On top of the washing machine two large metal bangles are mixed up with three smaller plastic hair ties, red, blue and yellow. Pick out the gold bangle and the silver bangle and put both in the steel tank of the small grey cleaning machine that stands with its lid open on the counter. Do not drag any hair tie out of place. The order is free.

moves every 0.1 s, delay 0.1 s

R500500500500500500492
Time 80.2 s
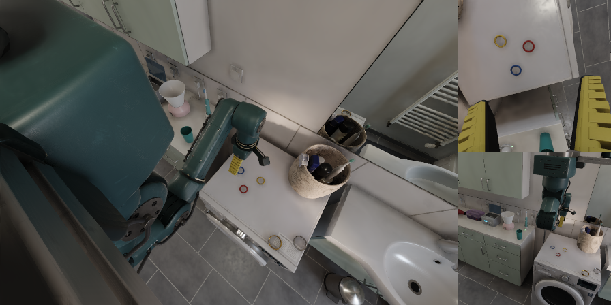C561 R518638314500600500437500422092e467603264

R504504494500498500500
R510511484500496500500
R517519473500493500500
R522523466500491500500
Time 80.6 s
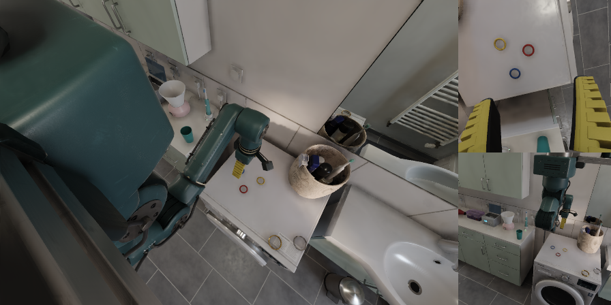C561 R520642310500600500441500420084e466604263

R524525462500490500500
R525526461500490499500
R525527461500490499500
R525527461499490499500
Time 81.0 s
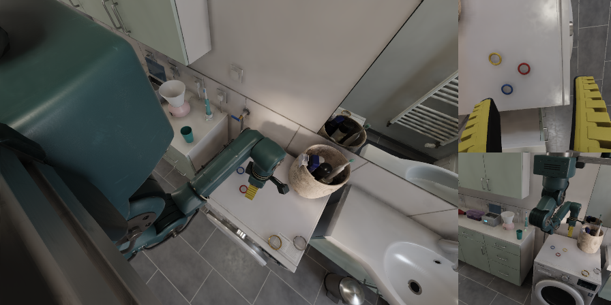C561 R531653294499600501453500412084e465607261

R525526461499490499500
R526526461499490499500
R526526461499489499500
R525526461499489499500
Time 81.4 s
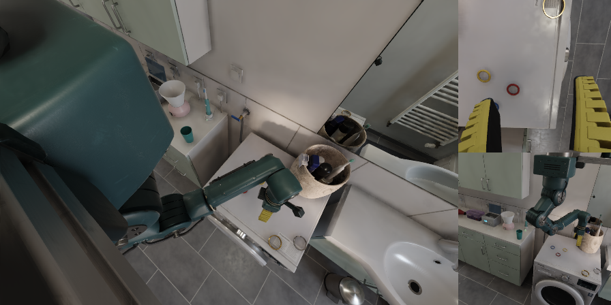C561 R541664277499600500467500406084e467610262

R525526461500490499500
R526526461500490499500
R526526461499490499500
R525526462499490499500
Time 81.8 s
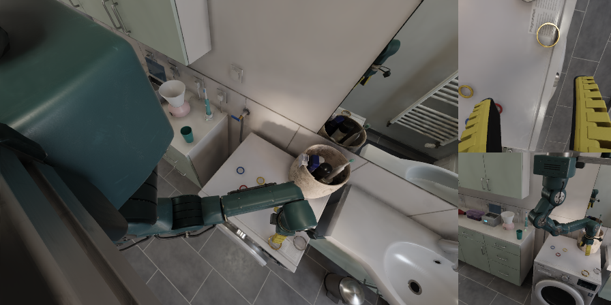C561 R552675260499600501482501402084e476613263

R523524465499491499500
R520520470499492499500
R513512481499494499500
R506505492
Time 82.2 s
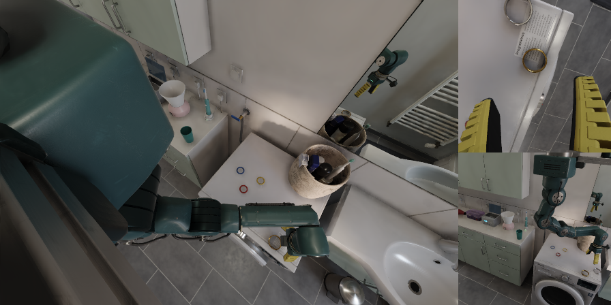C561 R560685246500600501494501400084e488614261

R501501499e500504500
hold
hold
hold
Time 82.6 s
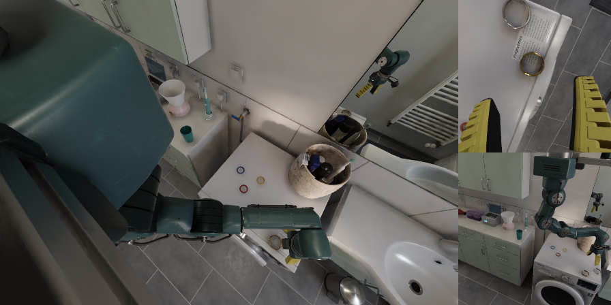C561 R561684246500600500495500400084e489614261

hold
R500501500
R500504500
R500511500e501511500
R500518500e500520500
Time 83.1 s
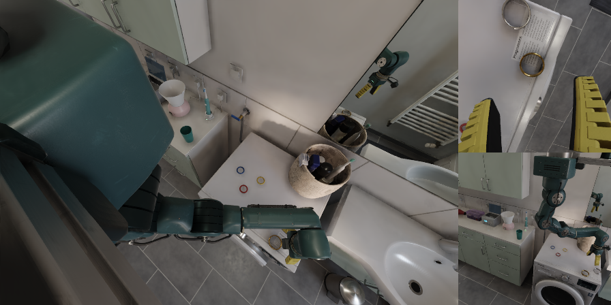C561 R561686246500600500495500400084e489615261

R500523500e500526500
R500527500e501526500
R500529500e501526500
R500527500e501524500
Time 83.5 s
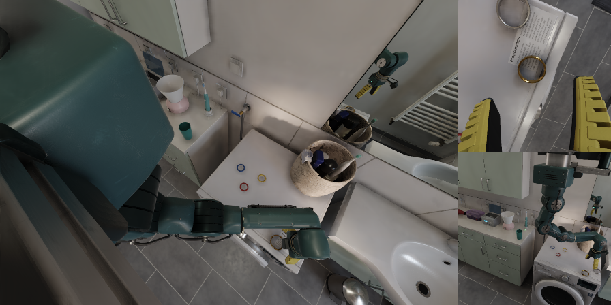C561 R561687246500600500495500400084e489615261

R500523500e500522500
R500520500e500521500
R500521500e500522500
R500522500e500522500
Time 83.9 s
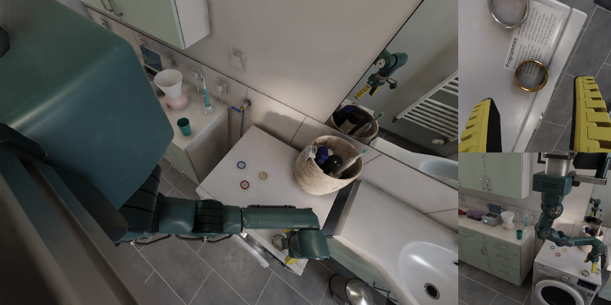C561 R561687246500600500495500400084e489614261

R499522500e500522500
R500521500e500521500
R500517500e500520500
R500511500e499517500
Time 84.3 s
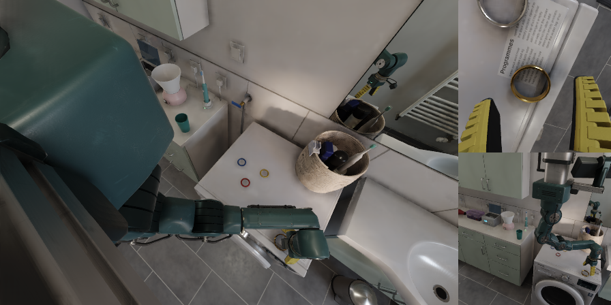C561 R561687246500600500495500400084e489616261

hold
hold
hold
hold
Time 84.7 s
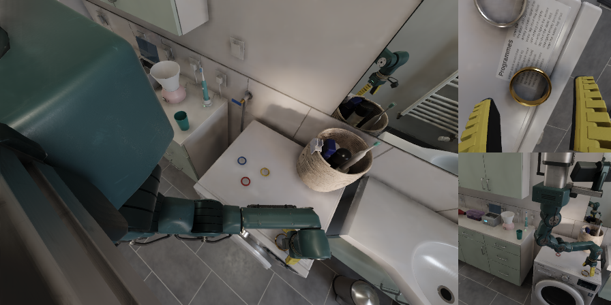C561 R561686246500600500495500400084e489615261

hold
R499509503
R497517506500500501500
R497519505
R500516502
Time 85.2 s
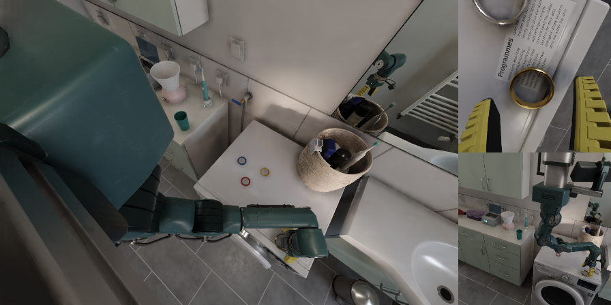C561 R561689247499600500495500400084e489616261

R500514501
R499512501500501500460
R500508500500501499460
R500504500500500499460
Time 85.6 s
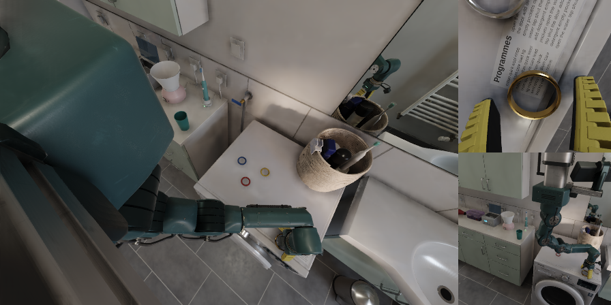C561 R560695248499600500495500400083e490617262

R500501500500499500460
R500501499500500500467
hold
hold
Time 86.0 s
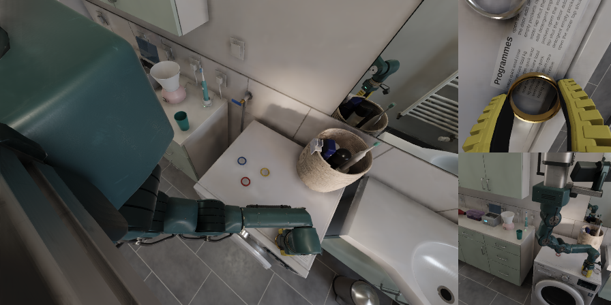C561 R561696247500600500495500400053e490618262

hold
hold
R498485502500499501500
R496469506500498500500
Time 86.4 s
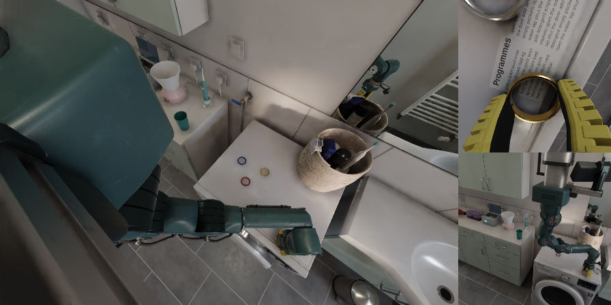C561 R560694248499600500495500400053e489617262

R492461517501495498500
R484464529501491498500
R478473540502487498500
R475481546502485497500
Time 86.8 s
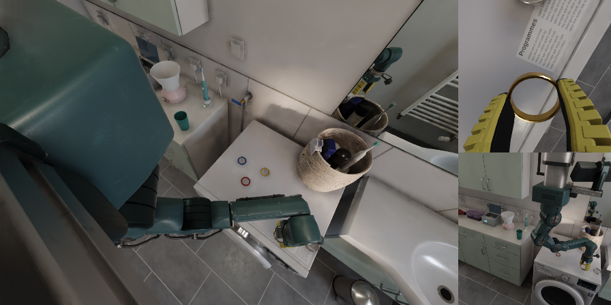C561 R554679259503600501507501400053e478616263

R474486548502485497500
R474487548503485497500
R475486548503485497500
R473486548503485497500
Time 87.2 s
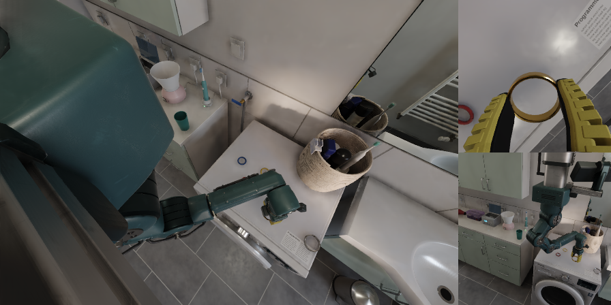C561 R545674277507600504526502404053e468615262

R474486549503485496500
R474486548503484496500
R474486548503484497500
R474486549503485497500
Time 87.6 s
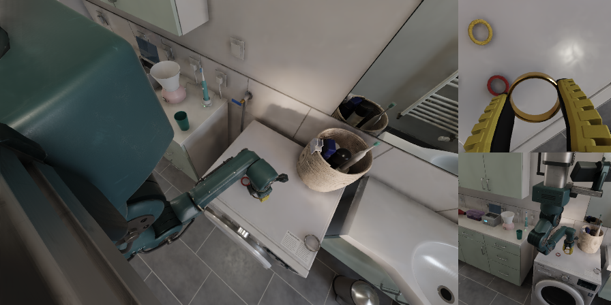C561 R532668299512599510550503413053e460613257

R474486549503485497500
R474486549503485497500
R474486549503485496500
R474485548503485496500
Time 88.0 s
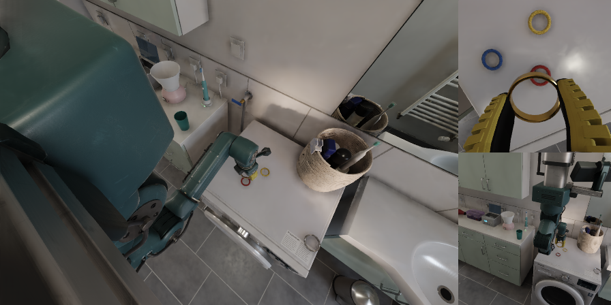C561 R521662320514598515568502426053e462613256

R476487544502486497500
R480489539502488498500
R487493524502492499500
hold
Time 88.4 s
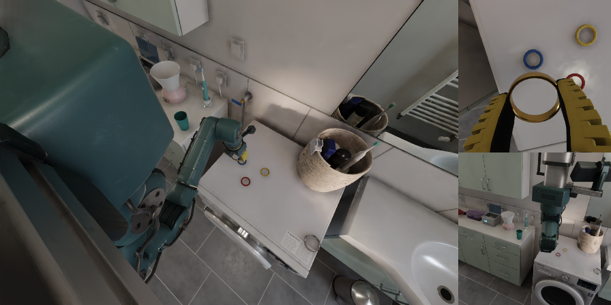C561 R513658335515597520579500438053e465613260

hold
hold
Re501495501
B497500500
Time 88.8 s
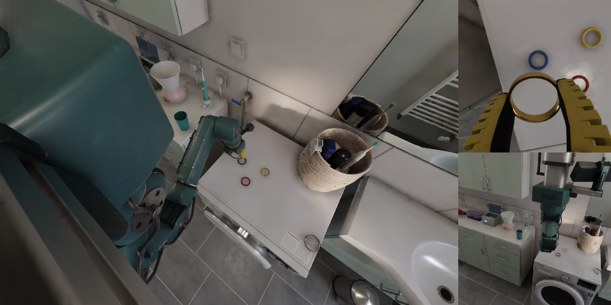C561 R513658335515597521579501439053e465613261

B492500500
B486500500
B481499500
B476499500
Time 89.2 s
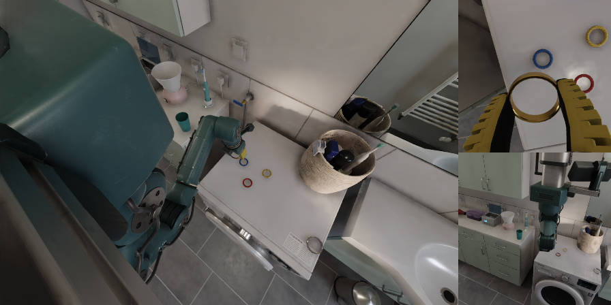C561 R513658335515597521579501439053e466613260

B470500500
B464500499
B460499499
B455499500
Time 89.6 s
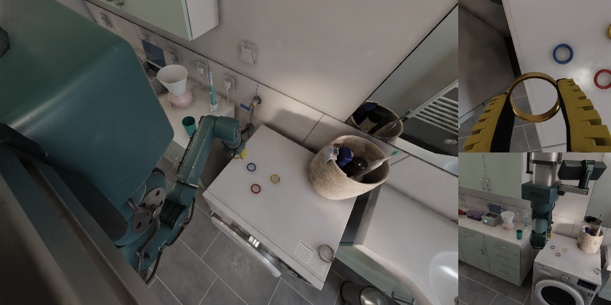C561 R513658335515597521579501439053e467613259

B451499500
B447499499
B443499499
B439499500
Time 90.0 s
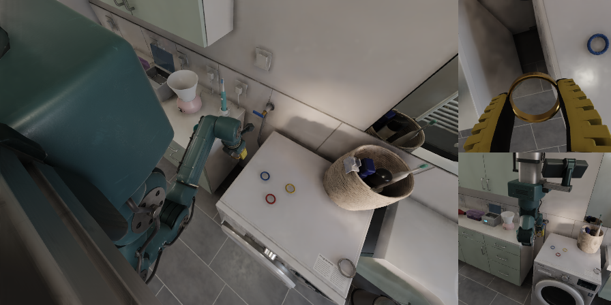C561 R513658335515597521579501439053e467613259

B436498500
B433498499
B431499499
B429499499
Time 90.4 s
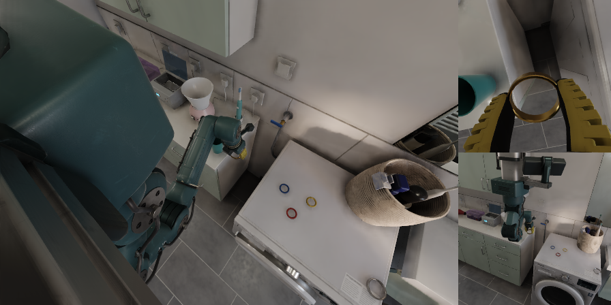C561 R513658335515597521579501439053e465613261

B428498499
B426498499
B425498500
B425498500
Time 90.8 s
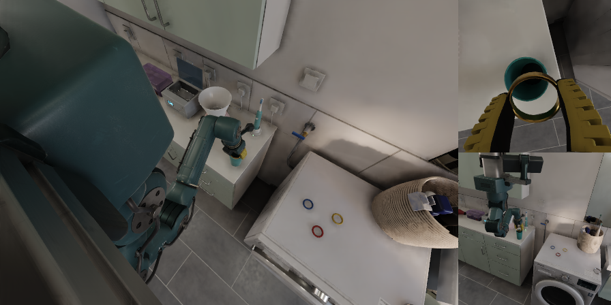C561 R513658335515597521579501439053e465613261

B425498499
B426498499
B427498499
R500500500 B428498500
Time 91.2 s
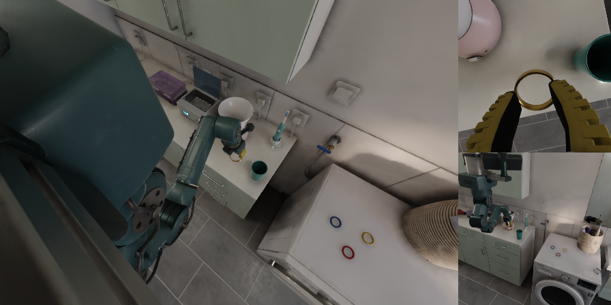C561 R513658335515597521579501439031e465613261

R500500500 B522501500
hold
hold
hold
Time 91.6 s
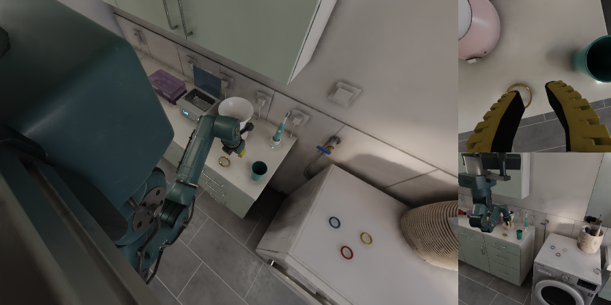C562 R515659333517597519579498439031e461613263

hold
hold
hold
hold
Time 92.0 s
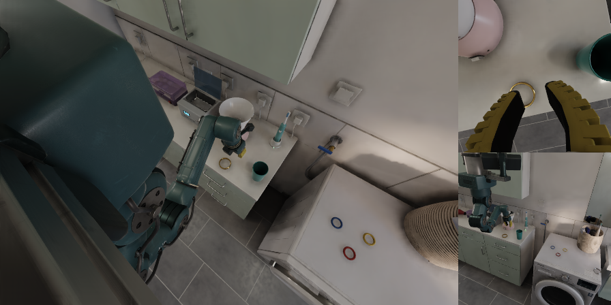C561 R513658335515597521579501439031e465612260

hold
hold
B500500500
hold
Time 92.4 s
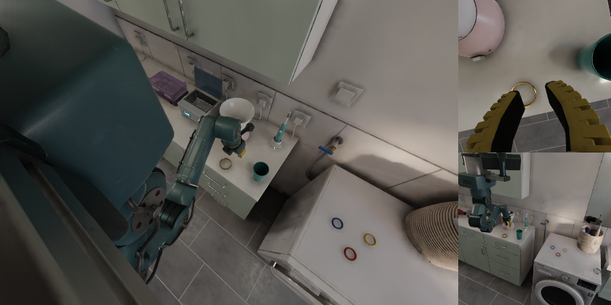C561 R513658335515597521579501439031e465613261

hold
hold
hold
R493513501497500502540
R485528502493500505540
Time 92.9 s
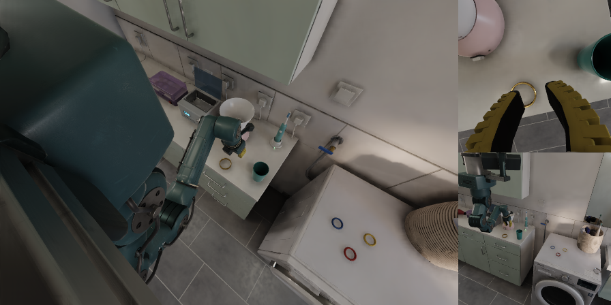C561 R513658335515597521579501439031e465613261

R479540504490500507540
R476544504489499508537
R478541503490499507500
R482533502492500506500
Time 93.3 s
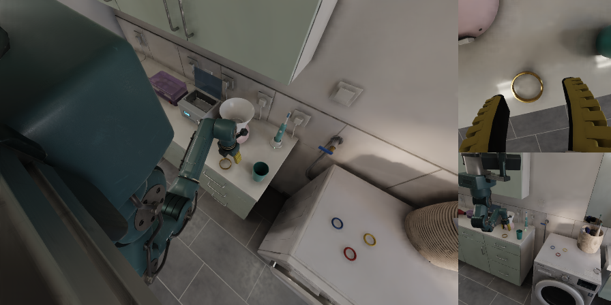C561 R505673337506600508580500440073e466615266

R490519502495500504500
hold
R500500500
hold
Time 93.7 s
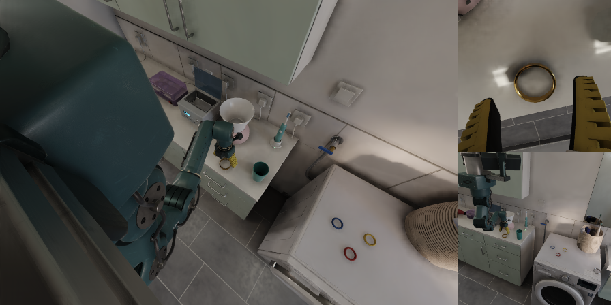C561 R500682338500600500580500440084e467616271

R500502500
R500512499
R500523499
R500523499501500500500
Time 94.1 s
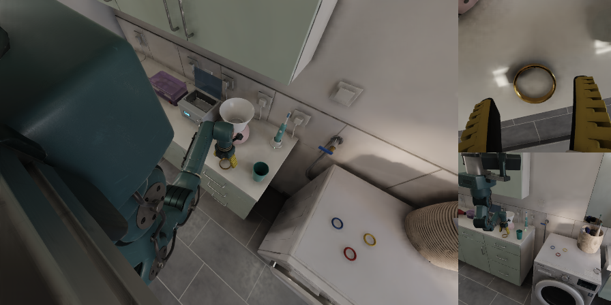C561 R500684337500600500580500440084e467617271

R500518501
R500512500
R500507500500500499460
R500504500500500499460
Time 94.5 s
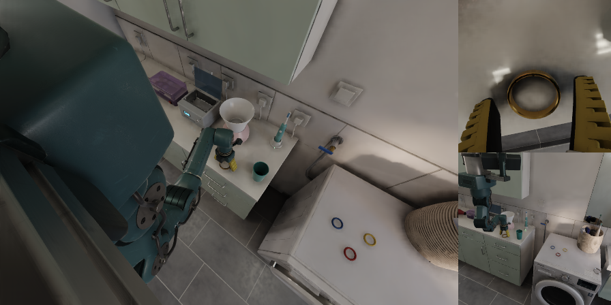C561 R500693337500600500580500440084e468619272

R500503500500500500460
R500501500500500500460
R500500500500500500469
R500500499
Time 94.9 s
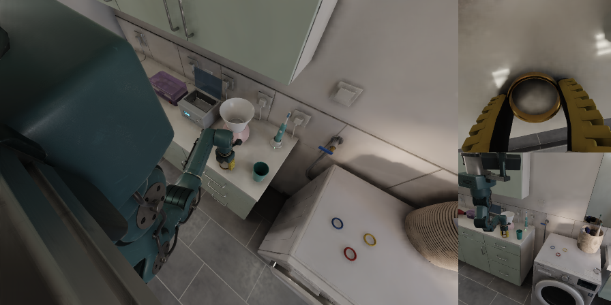C561 R500694337500600500580500440054e468619272

hold
hold
hold
R500487500
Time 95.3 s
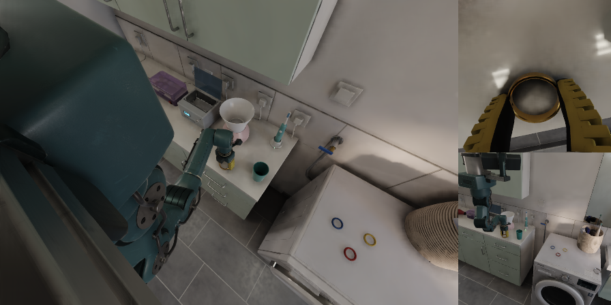C561 R500693337500600500580500440053e468619272

R500472500501501500500
R502459503503500498500
R504454504505500496500
R506451508508500494500
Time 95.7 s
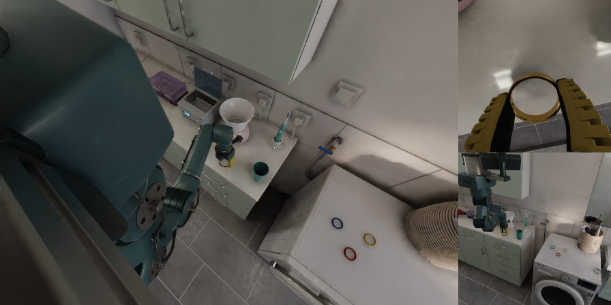C561 R500683337502600502580500439053e467617269

R507453509510500493500
R507457509510500492500
R506464508509500493500
R504479506506500496500
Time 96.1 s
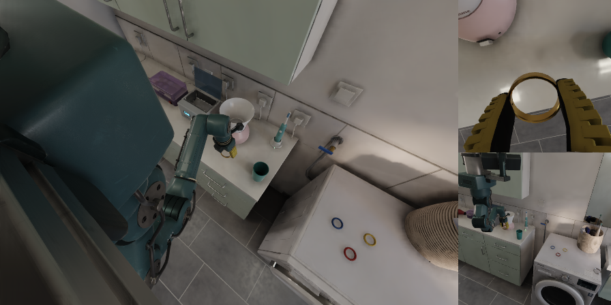C561 R503663341512598516580500439053e466614264

R501493502
hold
hold
hold
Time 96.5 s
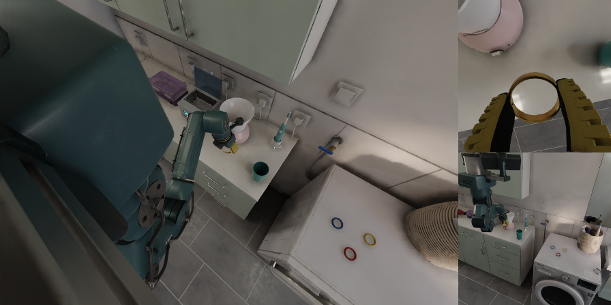C561 R504658342515597521580501439053e465613262

hold
B498500500
B491500500
B479499500
B468499500
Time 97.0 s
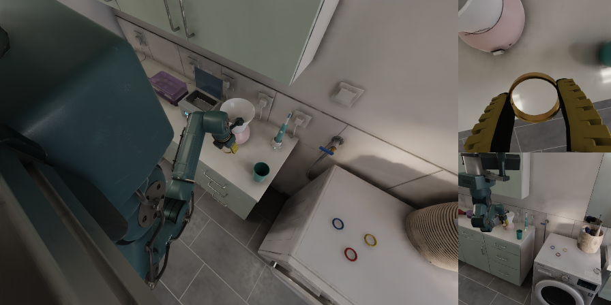C561 R504658342515597521580501440053e465613262

B458499500
B449498499
B442498499
B437499500
